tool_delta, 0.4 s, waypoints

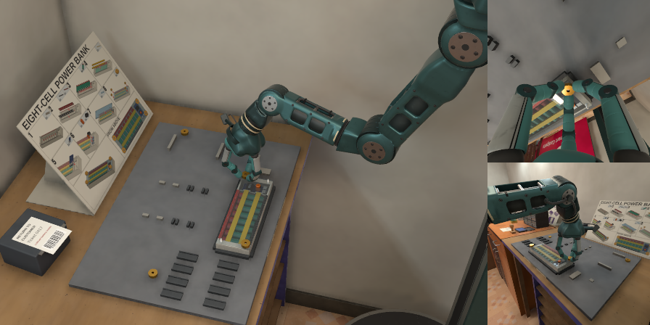R 3 1210 1250, 1 100 0, 100 -1 8, 16, tips 0 -17 151, 14 8 151, -14 8 151. Base. Camera 1267, 0 68 73, 100 0 0

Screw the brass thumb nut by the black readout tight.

R500499498501500531485t500508496i492494496m509492495 B500500500
